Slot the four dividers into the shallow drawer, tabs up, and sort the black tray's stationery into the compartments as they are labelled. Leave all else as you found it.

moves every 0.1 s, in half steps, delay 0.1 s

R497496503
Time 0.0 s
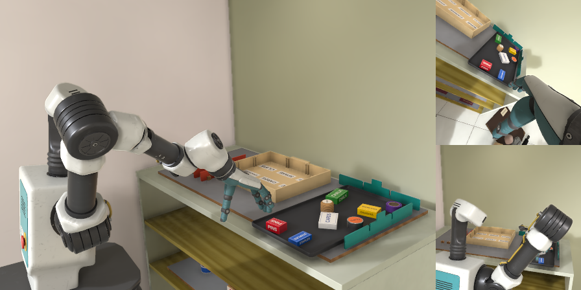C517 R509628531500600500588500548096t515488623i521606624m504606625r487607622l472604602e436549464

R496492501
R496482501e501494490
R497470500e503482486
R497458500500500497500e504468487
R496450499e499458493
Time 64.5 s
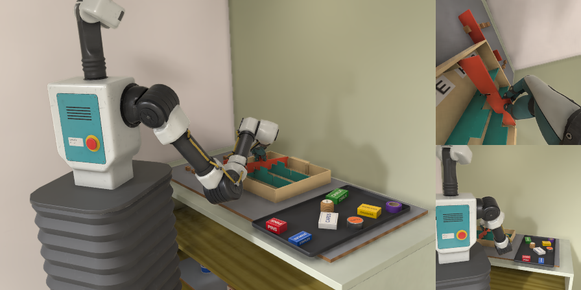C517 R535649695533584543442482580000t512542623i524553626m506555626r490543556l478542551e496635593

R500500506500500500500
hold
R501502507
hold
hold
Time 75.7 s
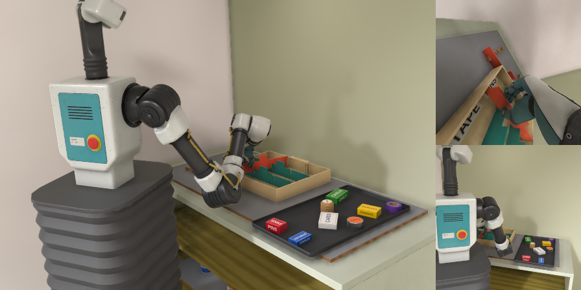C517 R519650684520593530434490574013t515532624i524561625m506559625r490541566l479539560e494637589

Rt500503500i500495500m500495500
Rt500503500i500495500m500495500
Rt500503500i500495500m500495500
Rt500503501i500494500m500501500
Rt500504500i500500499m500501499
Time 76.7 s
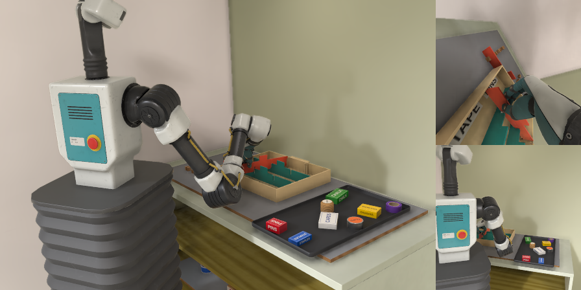C517 R519650684520593530434490574000t516539624i526553626m507552625r490541564l479539558e494637589

Rt505539476i491478489m497481488r500500497
Rl500500498
Ri493477488r500500497l500500498
Rl500500498
Rt506538477r500500497l500501498
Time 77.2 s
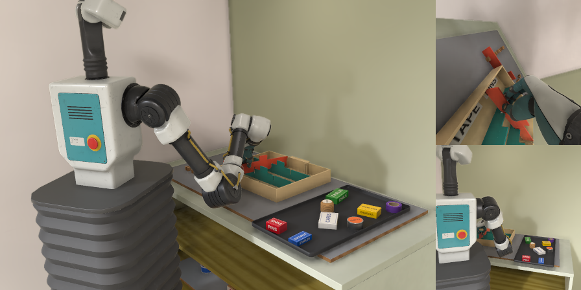C517 R519650684520593530434490574000t515540623i524553626m506552625r490541560l479540554e494637589

hold
hold
Rm498480487r499501498l500501498
hold
hold
Rr500502499
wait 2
R499498499
R499502499
R500506497
R500512497
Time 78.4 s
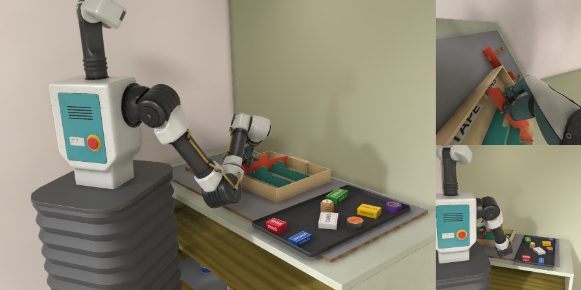C517 R519650684520593530434490574000t515540623i523553626m506552625r490543556l478541551e494637589

R501516496
R500518497
R499514499
R499512499
R499512499
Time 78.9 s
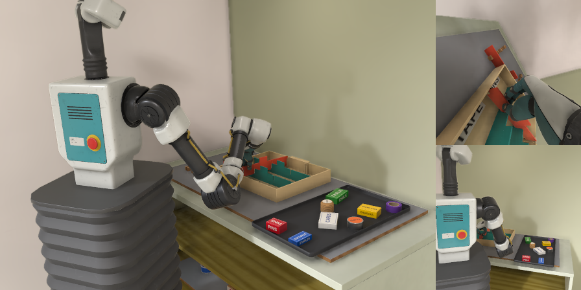C517 R519653684520593530434490574000t515540623i523553626m506552625r490543556l478541551e493637588

R499512499
R499512499
R499512499
R499512499
R499512499
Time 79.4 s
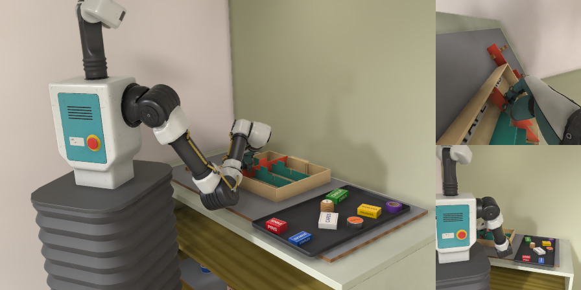C517 R519656684520593530434490574000t515540623i523553626m506552625r490543556l478541551e492638587

R499512499
R499514499
R499514499t505537478
R499518499
R499520499
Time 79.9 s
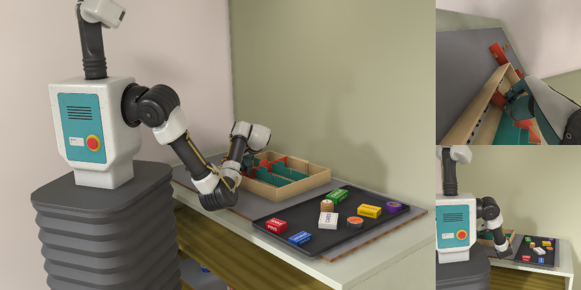C517 R519658684520593531434490574000t515540623i523553626m506552624r490543556l478541551e492638587

R499518499
hold
hold
R499506499t504526488i497485493m499486493
R499498499t501507498i499496499m500497499
R499496499t500499500i499501500m501501500
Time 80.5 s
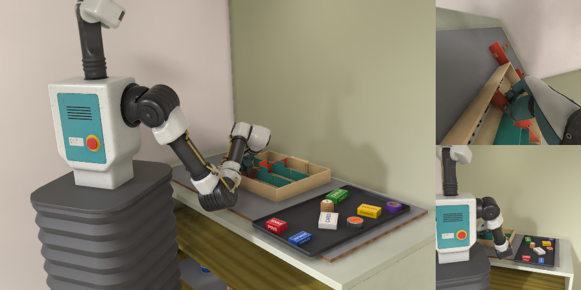C517 R519658684520593531434490574000t514539624i525552626m504552625r490543556l478541551e492638587

R499494499t500497500i498503500m502503500
R499472499t500494499i499507499m501506499r500500501l500500501
R496446501t500488500i500515500m500513500r500498504l500500503
R485418516496500496500t500491501i500512499m500512500r500499503l500499503
R471416533491500492500t500495501i500506500m500506501r500498506l501498505
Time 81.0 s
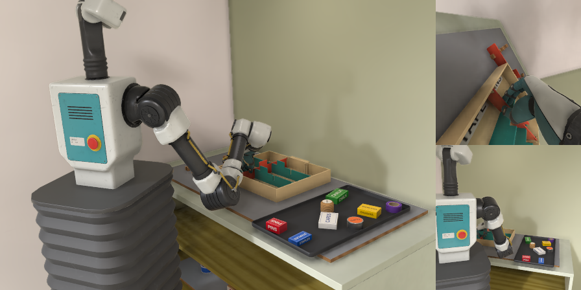C517 R519652684520593530434491574018t514530624i523564626m506563625r490542558l478541553e493637590

R452440557484500487500i500499499l500499503
R440474575479500482500i500498500r500500504l500500503
R429496587474500478500r500500502l500500502
R423500593473500476500r500500502
R430498583474500478500r500500502l501500501
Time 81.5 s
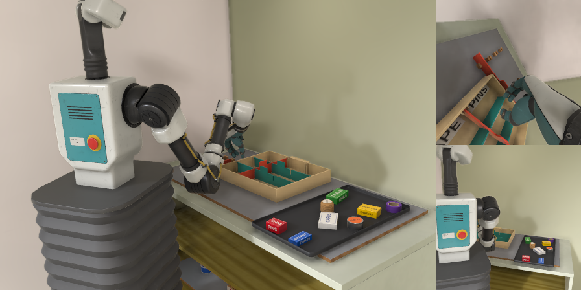C517 R508643699532593516434510574023t515528624i523566625m507566625r490541564l478540558e469632623

R444498563481500482500r500500502l501500501
R465498538489500486500
R483498517l500499501
hold
hold
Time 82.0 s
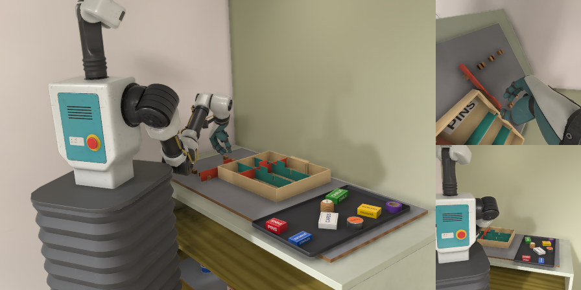C517 R499643710542591504436526572023t515528624i523566625m507566625r490541566l479539559e458625633

hold
hold
hold
R496498499
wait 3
R497502497504500504500t500505500i500495500m500495500
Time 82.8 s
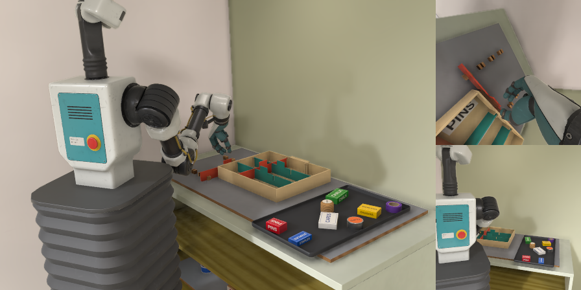C517 R499643710542590505436526572023t515528624i523566625m507566625r490541566l478539559e458625633

R499506496511500508500
R501510493514500511500t500505500i500495500m500494500
R501510493517500511500t501503499m500498499
R501510493514500511500t502514496i499493498m499493497r500500498l501501498
R500510494514500511500t501504499i500498499m500497499r500500499l501500500
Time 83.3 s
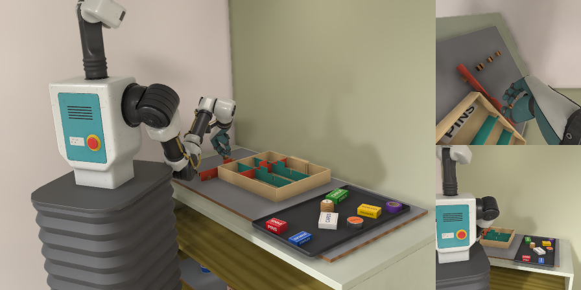C517 R499646709535593514434513574007t515536623i523559625m506558624r490541566l479539559e461629627

R500512497513500510500t501511497i499495498m500494498r500500498l500500498
R497518497511498508500t499493502i501503501m500503502r500500501l500500501
R497522497t500501500i500499500m500499500r499500500l500501500
R497524497504500501500t499493503i501503502m500504502r500500501l500500502
R496516501r500500501
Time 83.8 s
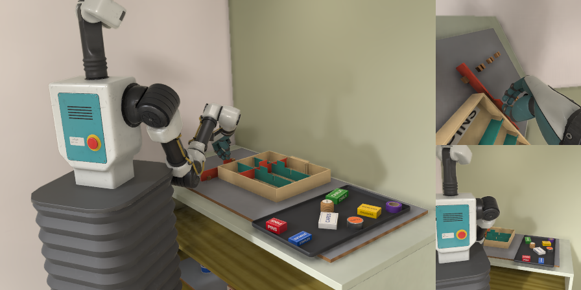C517 R499651709529593521434504575003t516539623i523557625m506556624r490540565l479540559e463633622

R493506504t499496501
R492500506
R492502506
R496502504
R496502501
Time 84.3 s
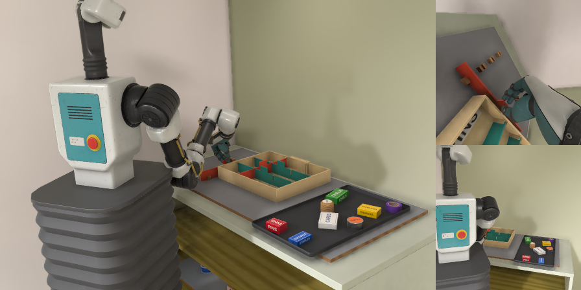C517 R498653710530593522434504575009t515535624i524559626m506559625r490540566l478539560e462633622

R497500500
hold
Rt501501500
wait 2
R500498497i500493500m500495500
R501500493
Ri500492499m500494500
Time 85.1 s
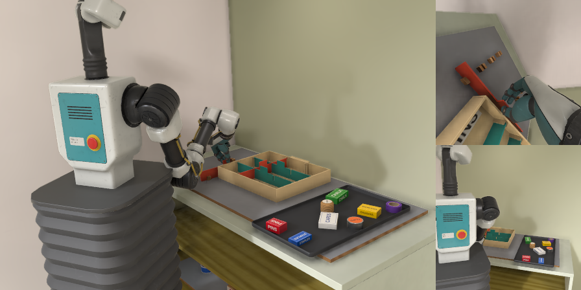C517 R498653710530593522434504575006t515535624i524556626m506556626r490540566l478539560e462633622

Rt500501500i500497499m500499500
Rt502515495i497490496m499493496r500500498l501500498
Rt505531485i495483492m499487491r500500497l501500497
Rt507540477i494478488m498482488
Rt505532483i495481491m498486492r500500497l501500497
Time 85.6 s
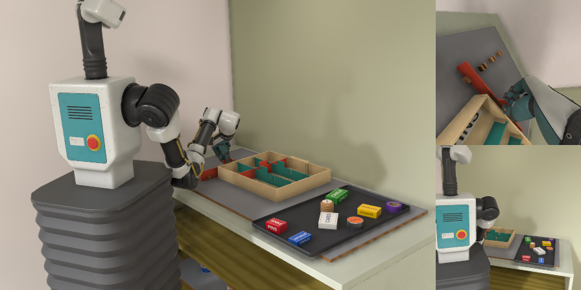C517 R499653710530593522434504575000t515539623i524552626m508552624r490540564l479539558e463634621

Rt504530484i495482491m497488493r500500497
R497484500t504528486i495483492l501500498
R497462500t503524489i495486493m499490494r500500497l500500498
R499430499t503520492i495488495m501492496l500500498
R499404499t502517493i496489495m501494496r500501497l500500498
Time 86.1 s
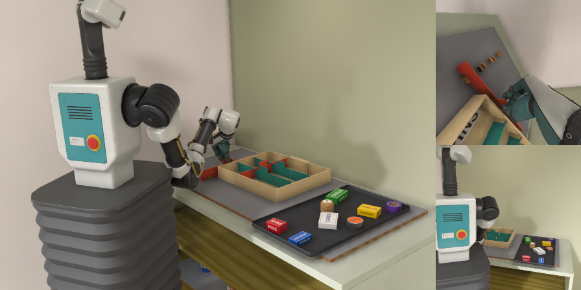C517 R499650710529593522434503575000t515539623i525553626m506552624r490540560l479539554e463632623

R511404489t501512496i497491497m499496498r500501497l500501498
R537422471501500501500t501507497i498493497m499497498
R565454451503502503500r499501498l500501499
R586476439504502504500t502507498i499494498l500501499
R591492433504502504500t502507498i499496498m500498499r500501499
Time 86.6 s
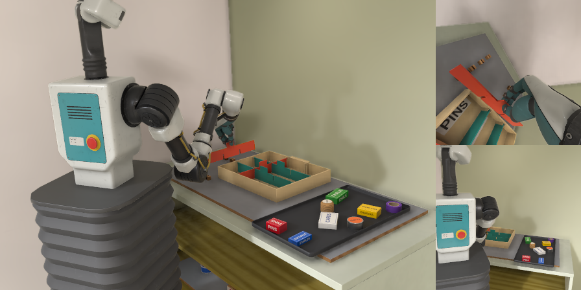C517 R507633704529593523434502575000t514538623i524552625m506553624r490541557l479540552e477630621

R593496431506502503500r500502499l500501499
R591500433506502503500i499496498
R590500434506502503500t502506498i499496499
R591500433504502504500
R593500431504502504500
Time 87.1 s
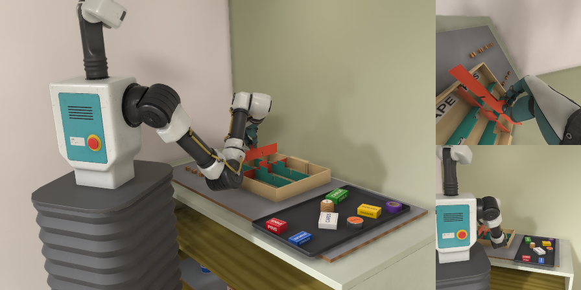C517 R530633688527593526435497576000t515538623i524552626m507554625r490543556l478542551e504628597

R589502436504502504500
R583504441506502503500
R562512454
R535524473
R511526489
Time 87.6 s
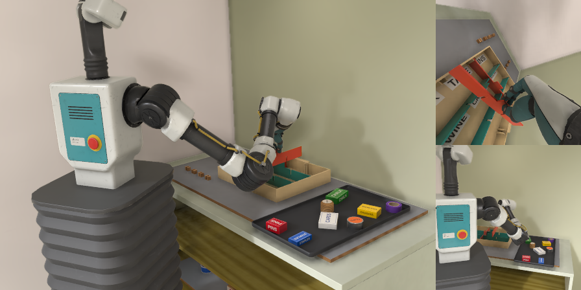C517 R549635674525592529437492577000t515537623i524552626m507554625r490543556l478542551e518618578

R501516499
Rr500500501l500500501
R497498500
hold
hold
